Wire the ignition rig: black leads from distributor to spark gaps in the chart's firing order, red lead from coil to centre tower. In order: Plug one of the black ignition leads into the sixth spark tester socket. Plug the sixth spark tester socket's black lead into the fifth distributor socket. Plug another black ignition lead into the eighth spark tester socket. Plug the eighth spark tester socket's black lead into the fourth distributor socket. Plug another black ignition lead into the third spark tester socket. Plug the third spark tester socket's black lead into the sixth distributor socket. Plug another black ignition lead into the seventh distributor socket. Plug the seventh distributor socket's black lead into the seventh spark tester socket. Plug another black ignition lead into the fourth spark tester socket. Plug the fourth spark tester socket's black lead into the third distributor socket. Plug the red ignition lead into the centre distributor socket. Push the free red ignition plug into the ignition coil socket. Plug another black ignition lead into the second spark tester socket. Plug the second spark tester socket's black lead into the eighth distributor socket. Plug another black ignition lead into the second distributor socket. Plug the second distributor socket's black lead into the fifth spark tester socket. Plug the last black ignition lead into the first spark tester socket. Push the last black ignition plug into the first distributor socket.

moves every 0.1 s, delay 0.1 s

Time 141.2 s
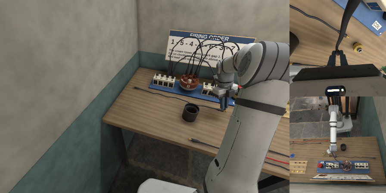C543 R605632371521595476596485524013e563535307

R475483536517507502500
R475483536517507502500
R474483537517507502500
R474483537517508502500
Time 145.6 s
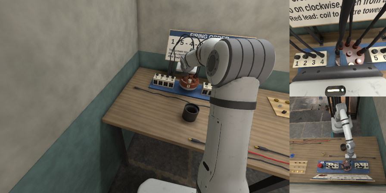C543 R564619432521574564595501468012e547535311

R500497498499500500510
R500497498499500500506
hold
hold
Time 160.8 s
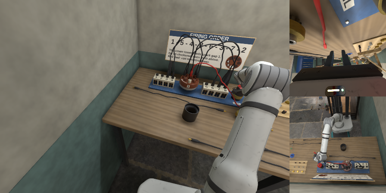C543 R664637366559566454566494575025e586557322

hold
hold
R496504488499506504500
R491508477497512508500
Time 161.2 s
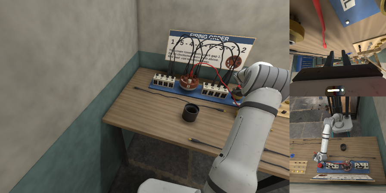C543 R664637364556567451568496573025e586557322

R489510473497514509500
R489511475497513509500
R498515477498509506500
R507519479
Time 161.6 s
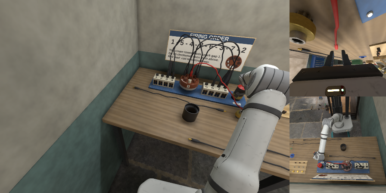C543 R660642354539570441579507561025e589558321

R509516484
R507511489
R504508494
R502506497
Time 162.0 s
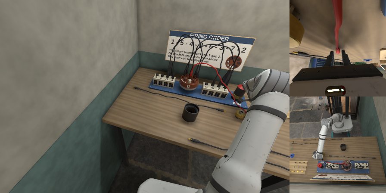C543 R663648348538570440580507559025e593560319

hold
R500501499
R500501499500500500475
hold
hold
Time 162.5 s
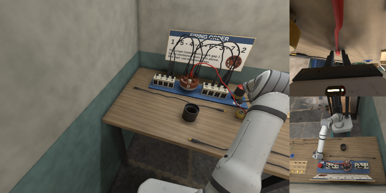C543 R664649348538570440580507559022e593560319

hold
hold
hold
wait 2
R499490501507504501500
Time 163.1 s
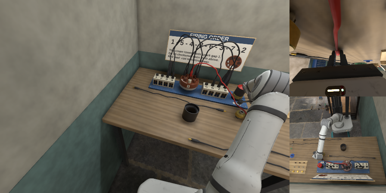C543 R664649348538570440580507559013e593560319

R498480503514508501500
R497475506517509502500
R496478512517509502500
R495480516517509502500
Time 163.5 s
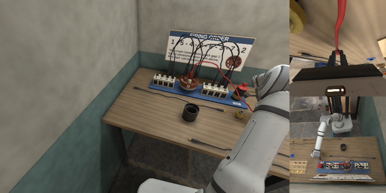C543 R663642350530582451586498551013e592554314

R494481518517509502500
R493482520517509502500
R493483523517509502500
R493483524518509502500
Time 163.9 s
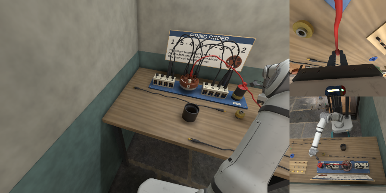C543 R660634358522593470592490537013e590549309

R493483524518508502500
R493483524517508502500
R493483525517509502500
R493483526517509502500
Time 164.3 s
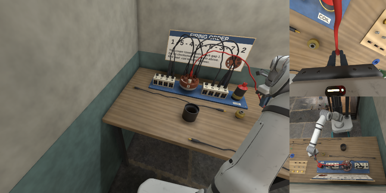C543 R656625370517599495597485519013e588544305

R493483525517509502500
R493484525517509502500
R493483526518509502500
R493484526518509502500
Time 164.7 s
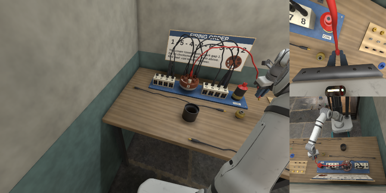C543 R653618382514597518599485501013e585540302

R494484525517509502500
R494485525517509502500
R494485525517508502500
R494486524517508501500
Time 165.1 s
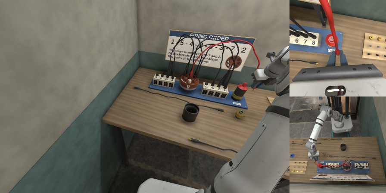C543 R651611393515590541598490484013e583538300

R495488523517509501500
R495492521517509502500
R496494519517508502500
R498497511511505501500
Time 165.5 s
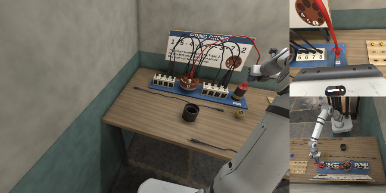C543 R649608401519580557596497471013e580536299

hold
hold
hold
R500499500
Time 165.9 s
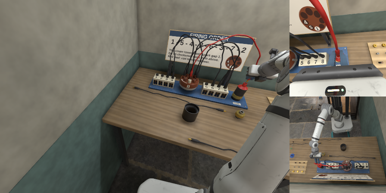C543 R648607403521576562595500468013e580535298

hold
hold
hold
hold
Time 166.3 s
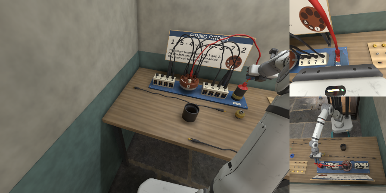C543 R648607403521576562595500468013e580535298

hold
hold
hold
R501504501501500500500
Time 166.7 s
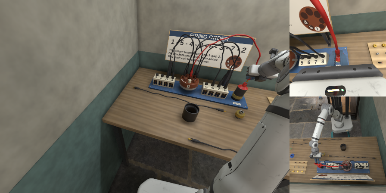C543 R648607403521576562595500468013e580535298

R501509501
R501513501501500500500
R500512500
R500508500
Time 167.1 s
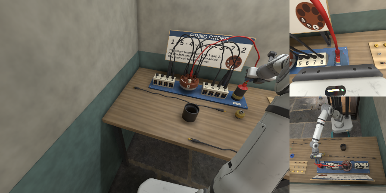C543 R649611403521575563595500468013e581536299

R499505499
R499505499499500501500
hold
hold
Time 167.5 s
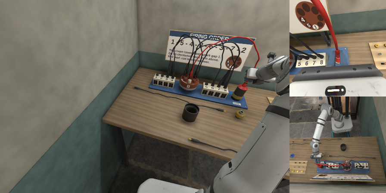C543 R649611403521574564595500468013e581536299

R500513501
R500521503
R501525503
R501529504
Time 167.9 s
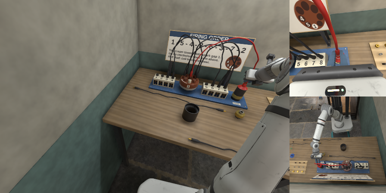C543 R650613404522573565595500468013e582537301

R501529504
R501527504
R500516501
R499505499
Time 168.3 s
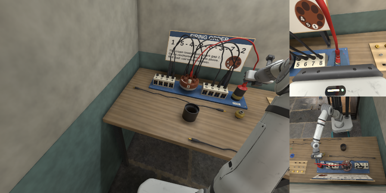C543 R649613404522572566595500468013e581536300

R499503498
hold
R499502499
hold
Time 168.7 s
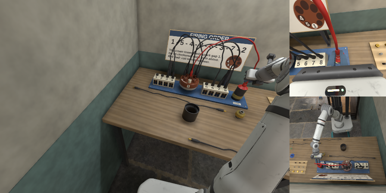C543 R649613403521574564595501468013e581536299

R499503499
R499509501501500500500
R500515502503500499500
R500521503
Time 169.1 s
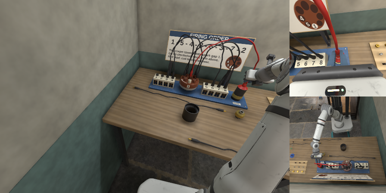C543 R649613404522572566595500468013e581536300

R501527504
R501528504
R501526505495499503500
R500521505492499504500
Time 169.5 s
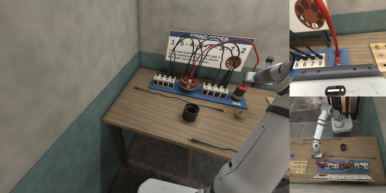C543 R650614404523569568595500468013e582536300

R501520505489500504500
R501521505
R501522505
R501517504497500502500
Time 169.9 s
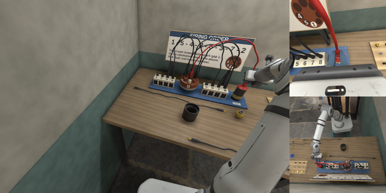C543 R649614404522574564595500468013e582537301

R500512502498500502500
R500505501499500501500
R499498499
R499497499
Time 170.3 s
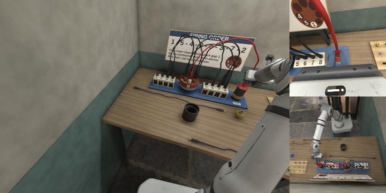C543 R649614403521574564595500468013e581536299

hold
hold
R499497499499500501510
R499497499499500501506
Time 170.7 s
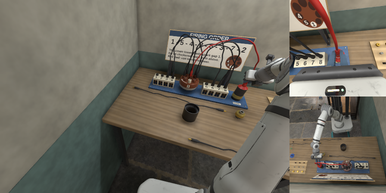C543 R649614403521575563595500468013e581537299

hold
hold
hold
R499499499500499500500
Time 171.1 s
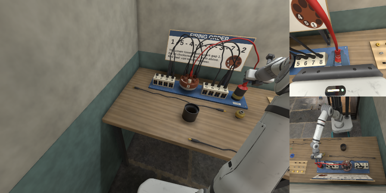C543 R649613403521575563595501468019e581537299

R499497495
R496489485
R494486477499503503506
R494492475496507509500
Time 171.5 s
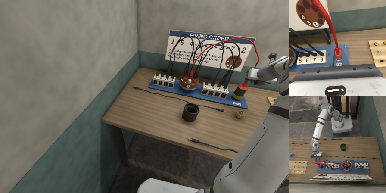C543 R647609398520575562594502467019e578533295

R497499475493510513500
R499503473493510514500
R499505472493510514500
R500508473493511514500
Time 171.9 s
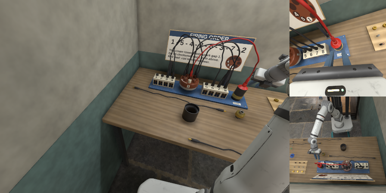C543 R646610388514583553588515455025e578532292

R501509473493511513500
R501510472493510513500
R501511472493510514500
R501512473493510514500
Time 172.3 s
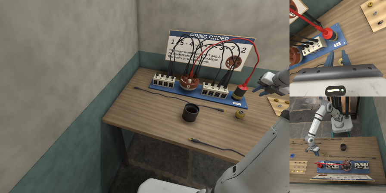C543 R647614374502591542573527437025e581532289

R501512472492510514500
R501512472492510514500
R502512473493511514500
R501512473493511513500
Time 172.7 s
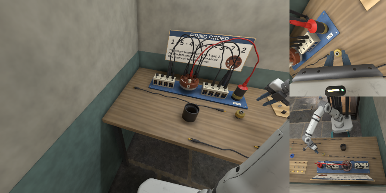C543 R647620362488594532556533424025e586534288

R501512473493510513500
R501512473493510514500
R502512473493511514500
R501512473493511513500
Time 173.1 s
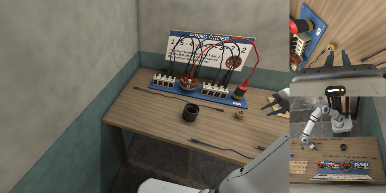C543 R648625350474593525535534413025e591536287

R501512473493510513500
R501511473493510514500
R501511473493510514500
R501511474493510514500
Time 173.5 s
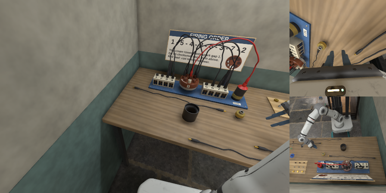C543 R648630338459589521515529405025e598540285

R501511475493510513500
R502510475493511513500
R501510475493511514500
R501510476494510514500
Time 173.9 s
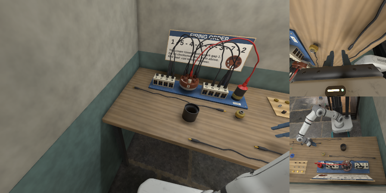C543 R649634328444581520494520402025e606545282

R501509478494510513500
R501508478493510513500
R501508480493510514500
R501507483493511514500
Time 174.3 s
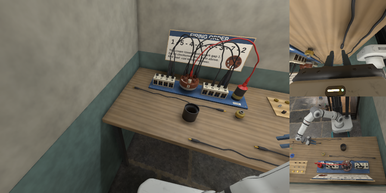C543 R650638319434572521478509403025e612549279

R501505488494508511500
R500502494
hold
hold
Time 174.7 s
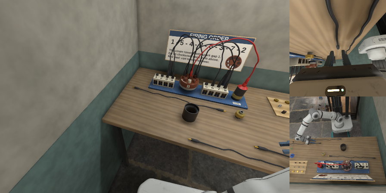C543 R650640315427564523469499405025e617554277

hold
R482510505500501500500
R466520510500502500500
R466520510
